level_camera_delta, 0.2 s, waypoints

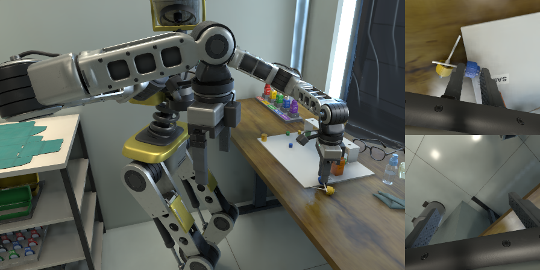R 12 282 471, 0 100 0, 38 0 92, 110. L 360 533 776, 0 100 0, 14 0 99, 26. Base. Camera 569, -2 44 90, 100 3 0

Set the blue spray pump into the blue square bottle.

L500500500500499500474 B500500500
